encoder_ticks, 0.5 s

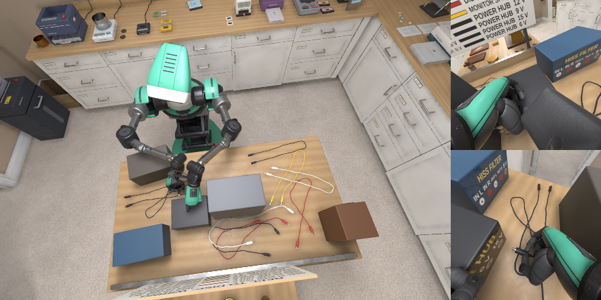R joints 124 14 -94 76 76 -102 158, 656 -32 30, 39 28 -88, 2 -96 -30, 0, tips 18 35 106, 19 56 107, 7 45 63, -10 43 56, -22 42 51. L joints 111 18 -65 62 66 -74 50, 738 23 103, 1 -35 -94, -100 -2 0, 8, tips 18 -30 103, 18 -63 105, 6 -44 71, -10 -40 62, -21 -39 57. Torso joints 98. Base. Camera 954 245 1110, -43 0 -90, 10 99 -5
3454,2203,981,2912,2911,890,3850,0,18,35,106,19,56,107,7,45,63,-10,43,56,-22,42,51,3316,2252,1309,2755,2801,1209,2613,8,18,-30,103,18,-63,105,6,-44,71,-10,-40,62,-21,-39,57,98,0,0,2048

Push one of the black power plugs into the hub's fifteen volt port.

3448,2185,980,2868,2905,897,3835,1,20,57,92,24,34,89,7,45,63,-10,43,56,-22,42,50,3306,2251,1304,2754,2796,1216,2614,11,18,-29,105,17,-66,107,6,-45,67,-10,-42,59,-21,-40,53,98,0,0,2048
